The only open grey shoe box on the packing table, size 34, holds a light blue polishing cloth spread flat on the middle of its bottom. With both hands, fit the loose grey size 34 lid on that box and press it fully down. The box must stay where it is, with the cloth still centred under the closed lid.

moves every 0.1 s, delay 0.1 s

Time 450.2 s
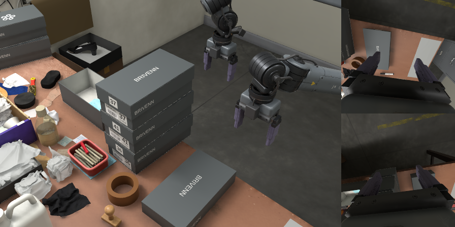C540 R543684524500600500573500431094e513591586 L559676437500600500573500431094e642650455

hold
R501497494500494500500 L501509500
R503493485500485500500 L502523501
R505490477500478500500e490502472 L503534501500501500500
R506489472500473500500e486494463 L503540501
R505489470500470500500e486487457 L503542501500501500500
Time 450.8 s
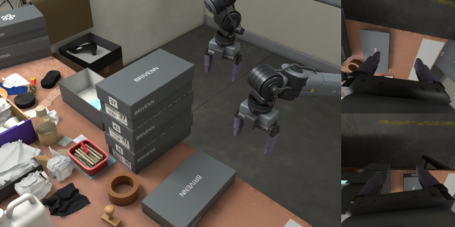C540 R545681516500600500588500452094e511592579 L560687437500600500572500431094e645651457

R504490471500469500500e488481457 L503540500500502500500
R504491471500469500500e490478458 L503537500500503500500
R504492472500469500500e493474458 L503535499500504501500
R503493473500469500500e497478462 L503532498500504501500
R502495473500469500500e499488469 L503529498500504500500
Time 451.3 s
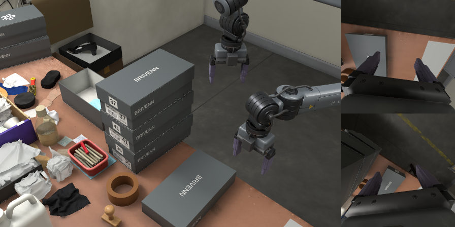C540 R547676500500600500599500511094e505582555 L561709437500600500569500427094e648653460

R502497474500470500500e501496473 L502526498500505500500
R501498474500470500500e502498475 L502523497500506500500
R501499475500469500500e503498476 L502521496500506501500
R501501475500469500500e503495476 L502519495500506501500
R500502476500469500500 L503517496500507500500
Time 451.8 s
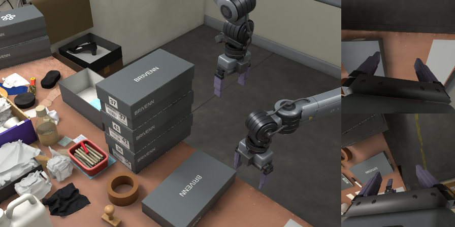C540 R548674486500600500577500564094e506578539 L563722435500600500561500420094e648653461

R499503477500469500500 L502514495500508500500
R499504478500469500500 L502512494500508500500
R499506478500469500500 L502510494500509500500
R498507478500469500500 L502508493500509500500
R498508479499469500500 L502506492500509500500
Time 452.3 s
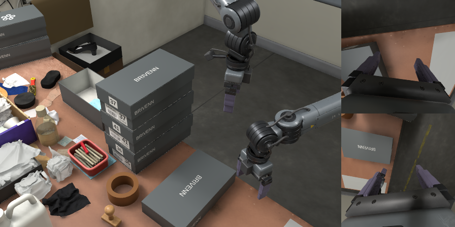C540 R548677473500600500527500596094e508577527 L564729432500600500547500412094e648652459

R497508480499469500500 L502503492500510500500
R496510480500469500500 L502501492500511500500
R496511480500469500500 L501499491500511500500
R496512481500469500500 L501497490500511500500
R495513481500469500500 L502494491500512500500
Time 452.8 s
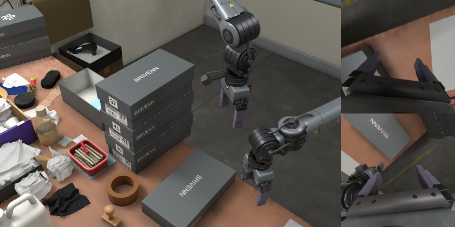C540 R546682462500600500468500595094e512578518 L565730427500600500528500404094e647652456

R495515482500470500500 L502492491500512500500
R496513485499474500500 L501493491500510500500
R496510489499479500500 L500494493500508500500
R497506493500487500500 L500496496500505500500
L500498498500502500500
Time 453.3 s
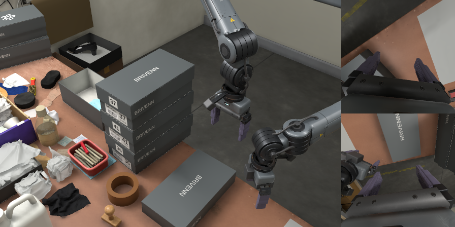C540 R544689454500600500427500569094e516580509 L565727423500600500510500400094e648652453

hold
L500500501
hold
B503496499
B512487495
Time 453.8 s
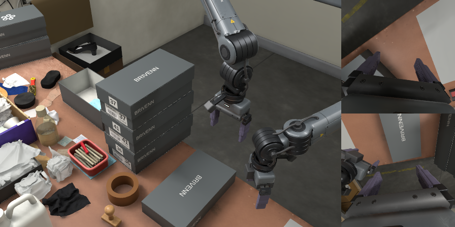C540 R544689453500600500426500568094e517580509 L566727423500600500509500400094e648652453

B523475490
B531466487
B533463486
B531466487
B524474490
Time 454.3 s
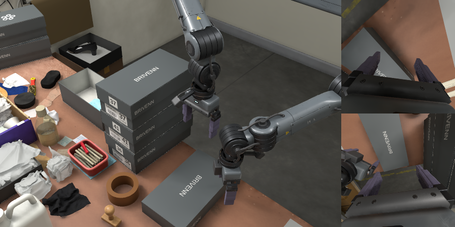C540 R519689458500600500429500571094e498580514 L540726427500600500505500400094e627652453

B513485494
hold
hold
hold
hold
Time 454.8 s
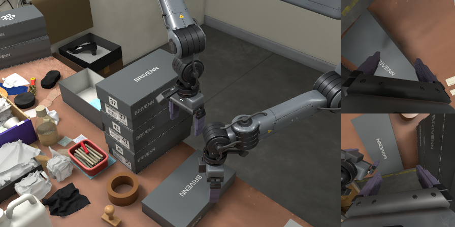C540 R512689460500600500430500572094e488580517 L532727429501600500503500400094e615652454

hold
hold
hold
hold
R498505496500492500500 L500497497500504500500
R496510491500483500500 L500493494500507500500
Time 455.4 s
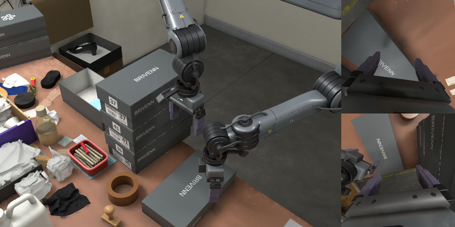C540 R512689460500600500430500572094e488580517 L532727429500600500503500400094e616652454

R495513487500477500500 L501491490500510500500
R493515486500473500500 L501490490500512500500
R492517486500471500500 L501491490500512500500
R493518487500471500500 L500491491500512500500
R493518487499472500500 L500492491500512500500
